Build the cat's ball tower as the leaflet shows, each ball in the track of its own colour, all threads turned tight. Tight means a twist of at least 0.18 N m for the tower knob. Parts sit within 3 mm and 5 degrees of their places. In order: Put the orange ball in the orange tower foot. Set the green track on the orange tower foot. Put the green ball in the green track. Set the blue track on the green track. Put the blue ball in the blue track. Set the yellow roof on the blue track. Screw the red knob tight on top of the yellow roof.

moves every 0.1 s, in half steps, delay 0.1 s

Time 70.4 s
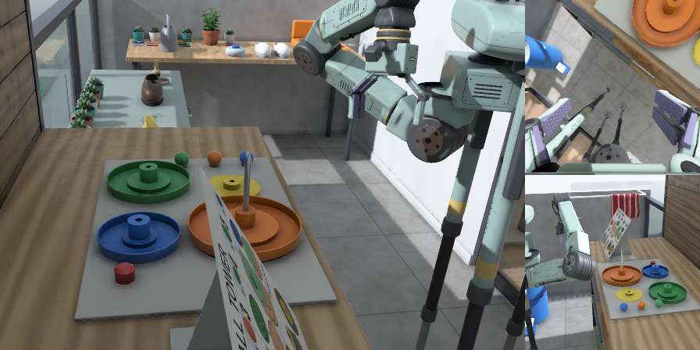C525 R567580494501597476426517566120e541566583

hold
B499502500
B496506500
B492512500
B487519500
B483525499
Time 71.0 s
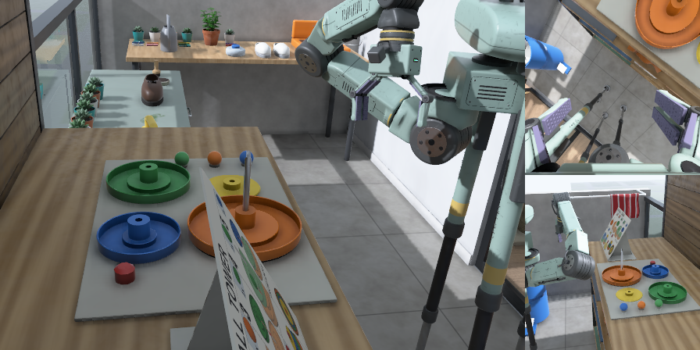C525 R569580489501597476426517565120e543566578

B480530499
B478533499
B476537499
B474539499
B473541499
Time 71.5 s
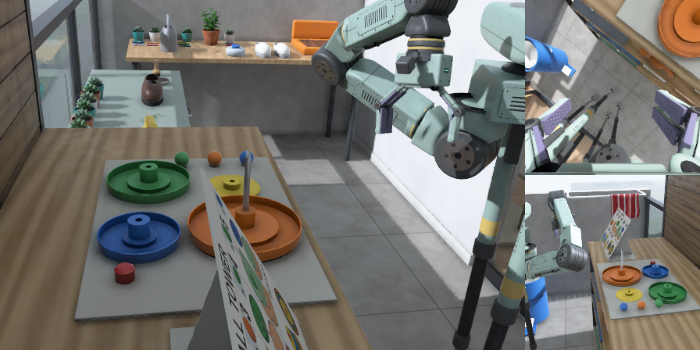C525 R579580469501597476427517566120e553566558

B473541499
B473541499
B473540499
B475536499
B477533499
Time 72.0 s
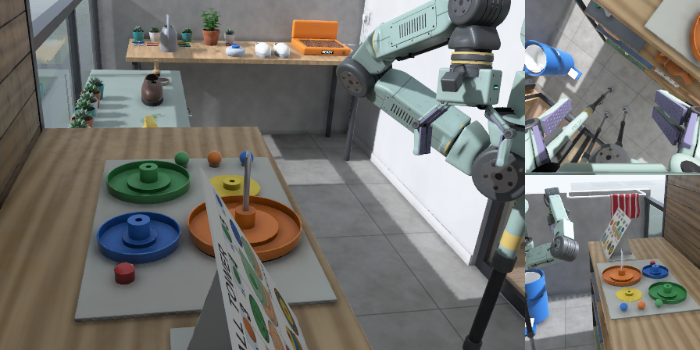C525 R590580445501597476427517566120e565566534

B481529500
B484524500
B488519500
B492513500
B495507500
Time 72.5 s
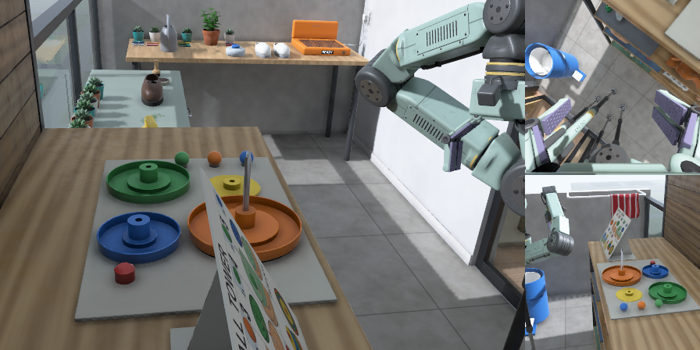C525 R596580432500597476427517566120e571566521

hold
hold
hold
hold
hold
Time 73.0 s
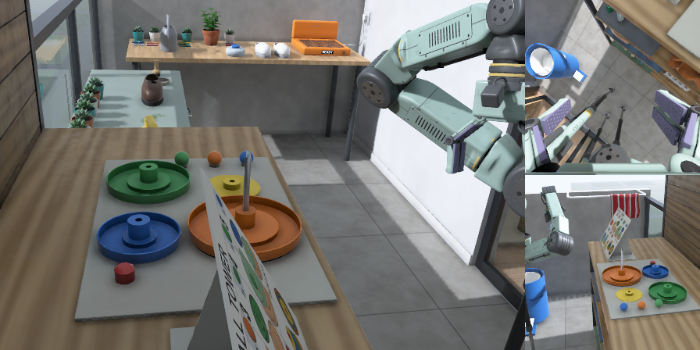C525 R597580432501597476427517566120e571566521

hold
hold
R478502511501508504460
R454506524503516508460
R432510537505522511460e547496555
R415512547506528515460e557492558
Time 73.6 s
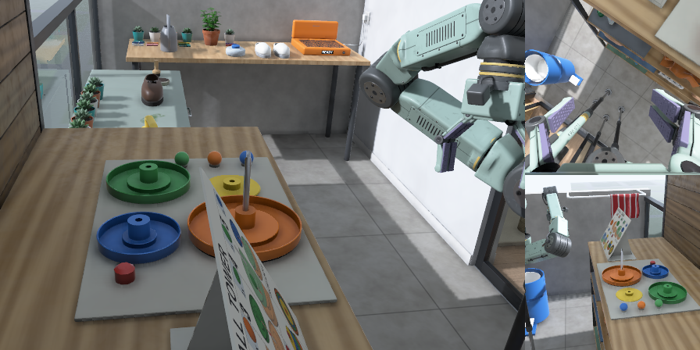C525 R588582436494597478433512573105e576566527

R406512552508532517460e561488555
R402512553508534517460e564484549
R406512552508532517500e550488535
R404512554507532519500
R406512554507532519500
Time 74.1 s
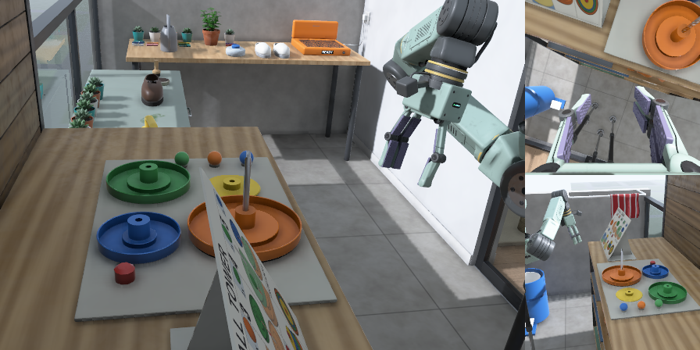C525 R562585451474596490457498590060e590564538

R406512556507534519500
R409512558507534519500
R413512563507534519500
R416512565507532519500e515504512
R420512568507532519500
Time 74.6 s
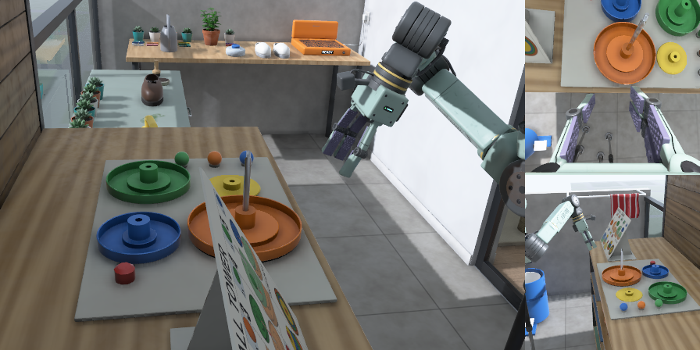C525 R538589467458591507488487598057e595564542

R422512570507532519500
R425512575507534519500
R427512577507534519500
R431512579507532519500
R434510582506532519500e503510506
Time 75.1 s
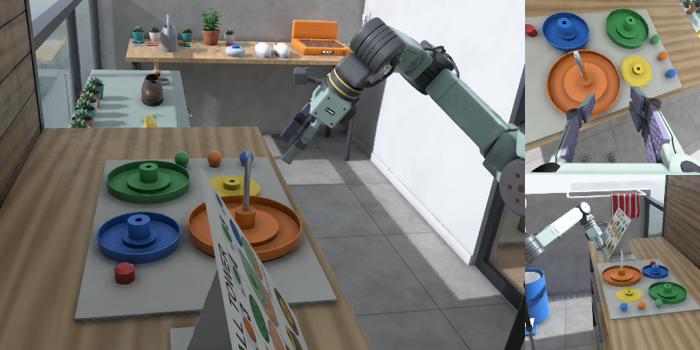C525 R518592488450582527520481596057e598564544

R436510586507534519500e493524507
R440512589508532517500
R442512589508532517500
R443510591507532519500
R443512593507534519500
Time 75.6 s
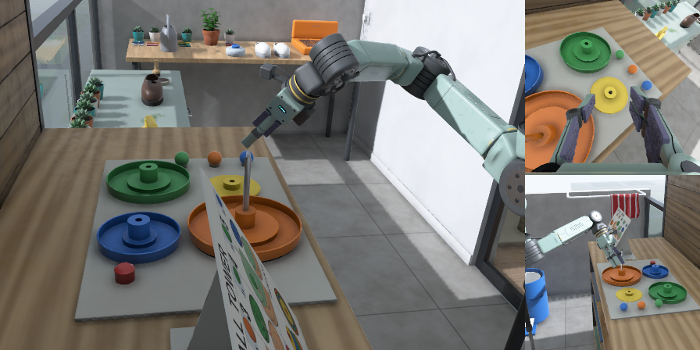C525 R502595512449572547551481584057e597568545

R443514591507534519500
R443514591508532517500
R448522584506526515500
R454534572506522515500
R465542552505514511500
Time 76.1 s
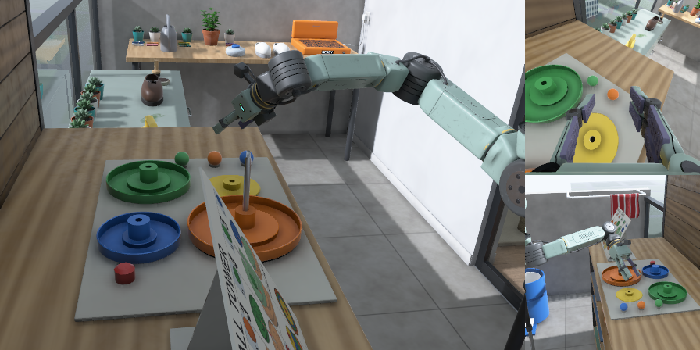C525 R488601536455562565575486565057e592572543

R478538527501506504500
R490522511
hold
hold
hold
hold
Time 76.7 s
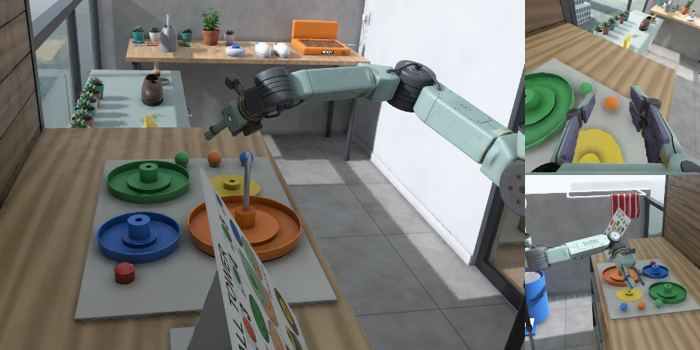C525 R485606540456560566576487563057e591575544

R495518507
R492538515
R491552521
R491554523
R489552523
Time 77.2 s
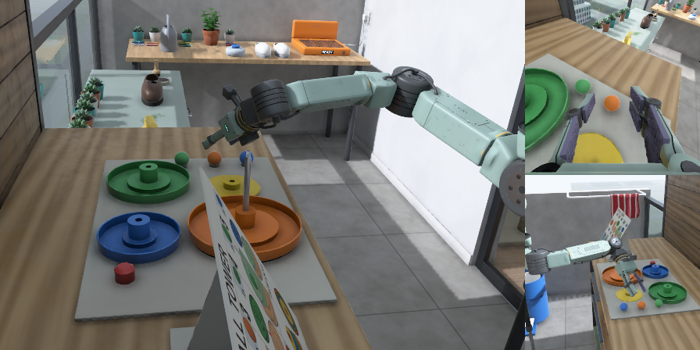C525 R483616544456560566576486563057e591580545

R489548519
R490540515
R492530513
R497518508
hold
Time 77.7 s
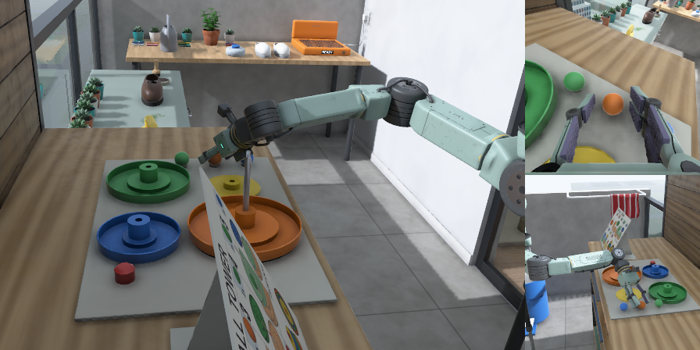C525 R481626548456560566576487563057e590585546

hold
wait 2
R498500500500500500473
hold
R500500500
hold
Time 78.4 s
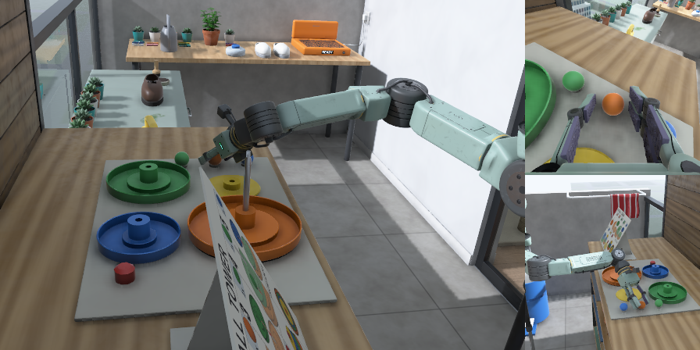C525 R481626548456560566576487563047e590585546

hold
hold
hold
R500500498500500500492
R500488498
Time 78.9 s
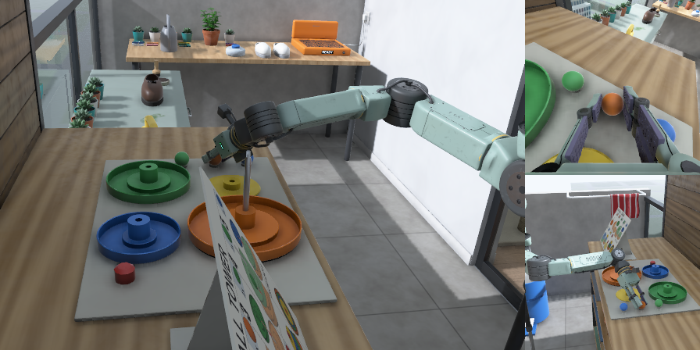C525 R481626548456560566577487563034e590585546

R501466496500498500500
R511450481500496500500
R524444455500492500500
R534454430498488498500
R542474415498486498500
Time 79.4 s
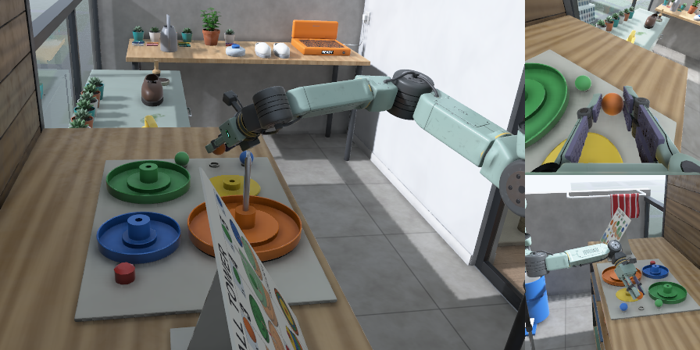C525 R485614539452561563572487568034e593579546

R547490409498484498500
R547494409499484496500
R545494407499484496500
R547494403496482497500
R547494403496482497500
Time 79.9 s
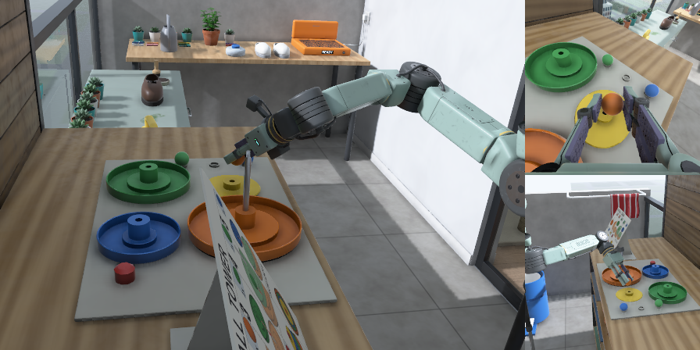C525 R498612514444562554561486578034e595576546

R547494403498482498500
R547494403499484496500
R547494407497484496500
R547492407496482497500
R547492405498482498500
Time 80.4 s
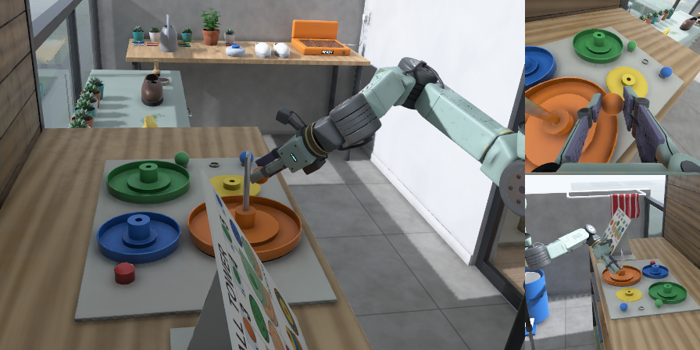C525 R511609488437565543547487587034e591573543

R547494403499484496500
R547494403499484496500
R543498409498484498500
R540508413498484498500
R527522433498486498500
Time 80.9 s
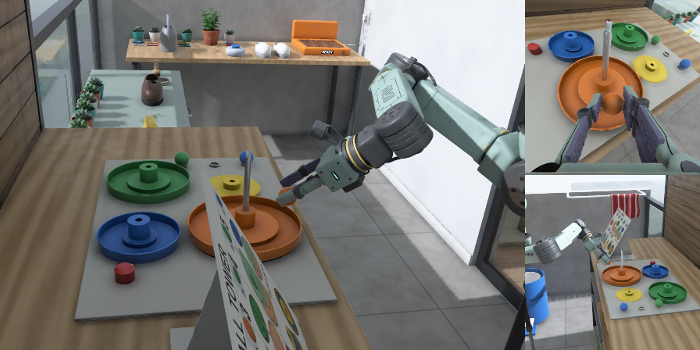C525 R523609463433566533533487594034e580569532

R509534467
R497532492
hold
hold
R500500500
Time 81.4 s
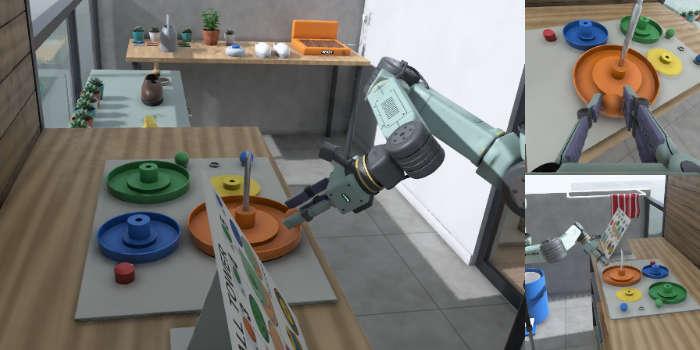C525 R524614459432567530529487595034e577571530

hold
hold
hold
R494514503
R487530506
R485536508
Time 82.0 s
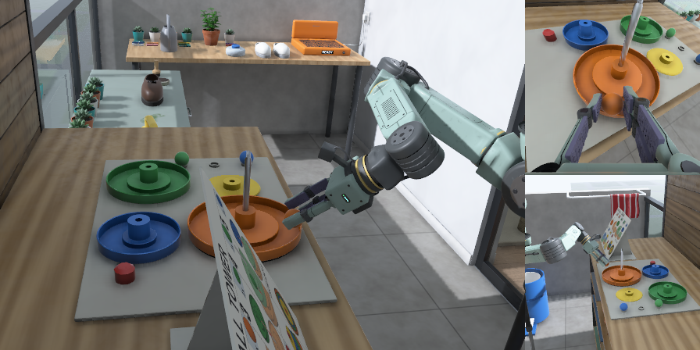C525 R523617459432567530530487595034e577572531

R487534506
R491528505
R496520501
R498512502
hold
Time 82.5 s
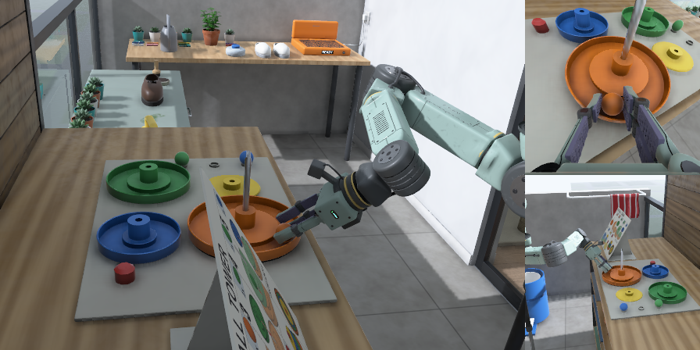C525 R521624461432567530530487595034e576575531

R500500500
hold
hold
R500500500500500500510
R500500500500500500509
hold
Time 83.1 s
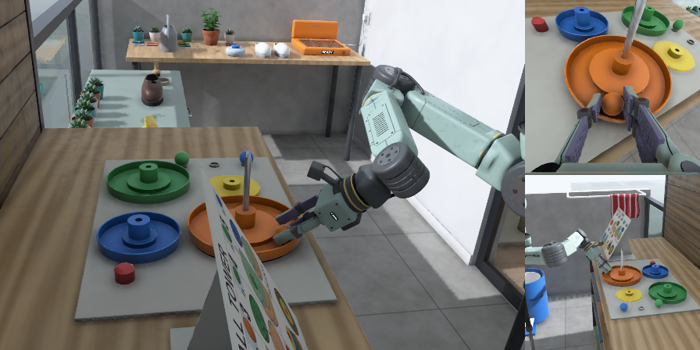C525 R521624461432567530530487595039e576575531

hold
R504488501
R512464500
R508448515498498502500
R494444546
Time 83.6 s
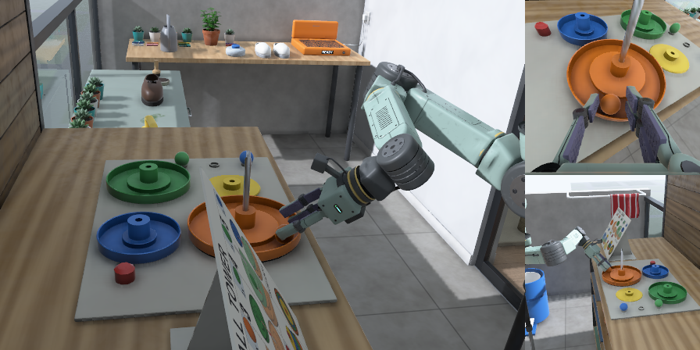C525 R522617462431567529529488595043e579573533

R476454575498498502500
R459472593497498504500
R450486598496498503500
R444490597496498503500
R439488595497498506500
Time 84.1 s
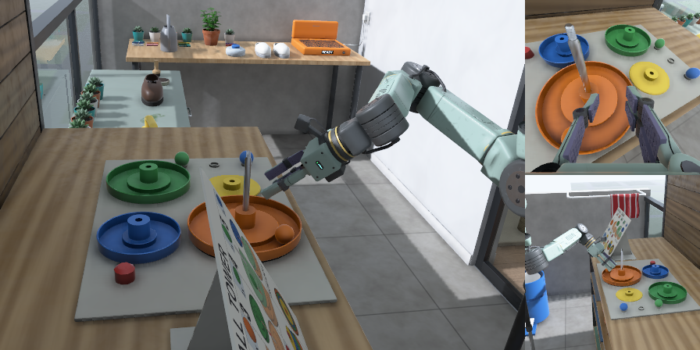C525 R511610485430566526527492596043e598578549

R430488587497498506500
R421490574497498506500
R410490567497498506500
R404490554497498506500
R397488545497498506500
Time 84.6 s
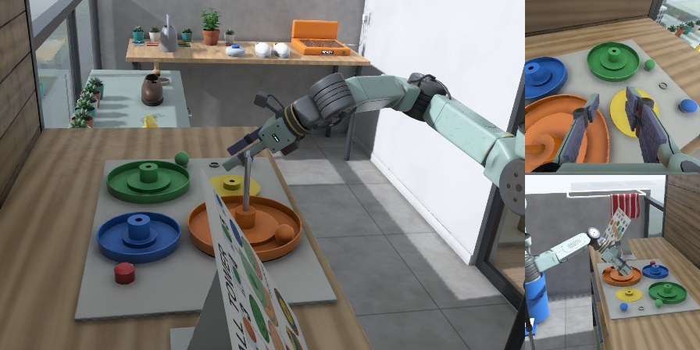C525 R489607506427564523526496596043e600584551

R394488534497498504500
R393490528497498504500
R394496524497498506500
R400510523497498506500
R417524519497498504500
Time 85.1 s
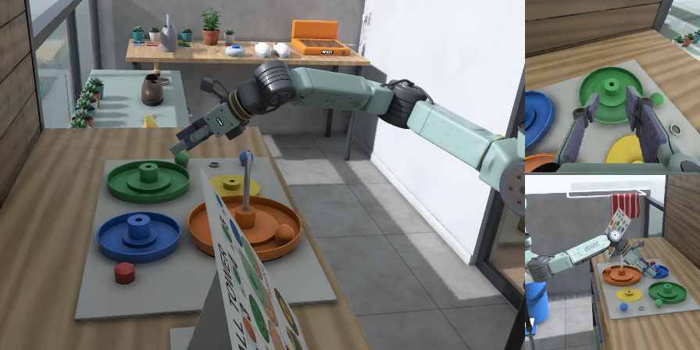C525 R461606515424562519524499597043e586587543

R446536509
R474530500
R490516497
hold
hold
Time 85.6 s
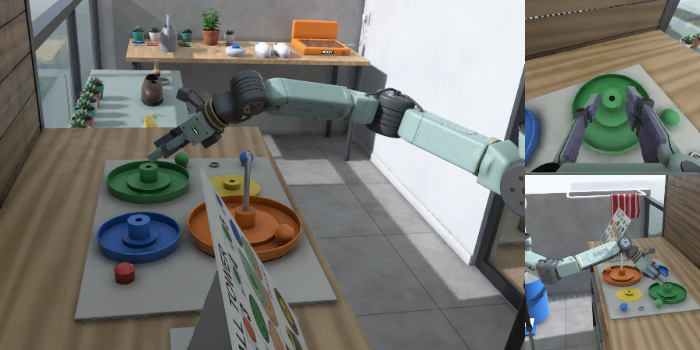C525 R453611516424562519524500597043e581591540

hold
hold
R492514501500500500517
R486530502
R481540504
R481540504
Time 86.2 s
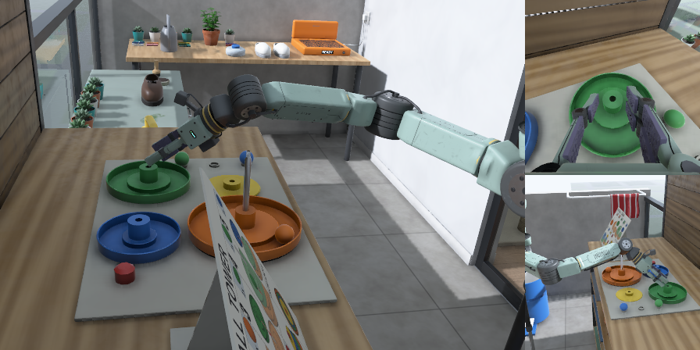C525 R451616517424562519524500597050e580593539

R483534504
R488526502
R494516501
hold
hold
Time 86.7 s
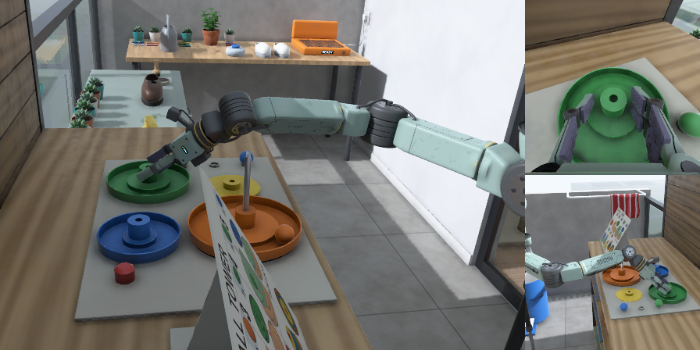C525 R448623517424562519524500597060e578597538

hold
hold
R500500500500500500470
hold
hold
hold
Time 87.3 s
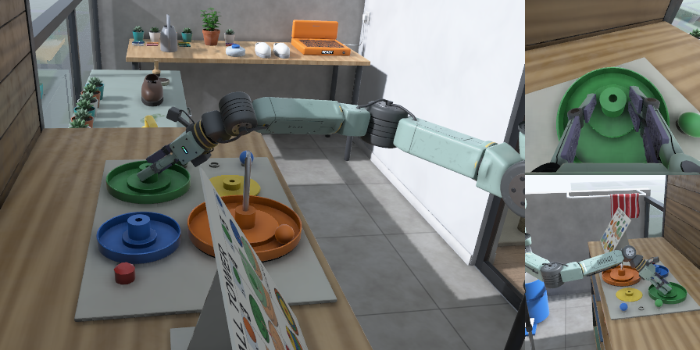C525 R448623517424562519524500597045e578597538

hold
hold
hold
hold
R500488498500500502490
